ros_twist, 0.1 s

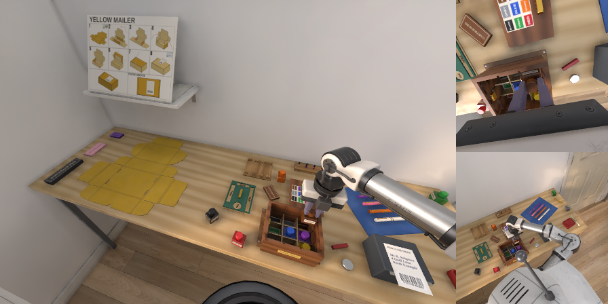R 622 -148 134, -1 -1 -100, 0 -100 1, 23. Base. Camera 251 25 655, 72 22 -65, 30 -96 0

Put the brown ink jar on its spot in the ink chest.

twist: {linear: {x: 0.001, y: 0.000, z: -0.112}, angular: {x: 0.00, y: 0.00, z: 0.00}}
gripper: {position: 0.000}
cmd_vel: {linear: {x: 0.000, y: 0.000}, angular: {z: 0.00}}
